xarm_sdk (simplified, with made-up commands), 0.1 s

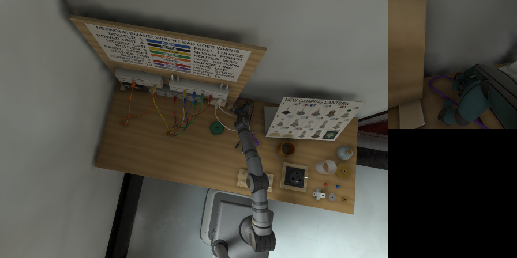R 740 158 18, 37 34 -87, 68 -74 0, 13, tips 14 21 90, 15 58 91, 5 36 62. Base. Camera 292 380 1356, 19 2 -98, 19 -98 1
arm.set_servo_cartesian([739.7, 158.5, 17.9, -179.8, -30.0, 42.5])
arm.set_gripper_position(139)
arm.move_thumb(14.1, 21.3, 90.1)
arm.move_index(14.6, 57.7, 91.2)
arm.move_middle(5.1, 36.5, 62.1)
base.move(0.0, 0.0, 0.0)

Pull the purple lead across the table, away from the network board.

arm.set_servo_cartesian([740.3, 158.6, 12.1, -179.8, -30.0, 42.3])
arm.set_gripper_position(140)
arm.move_thumb(14.1, 21.2, 90.1)
arm.move_middle(5.1, 36.5, 62.0)
base.move(0.0, -0.1, 0.0)
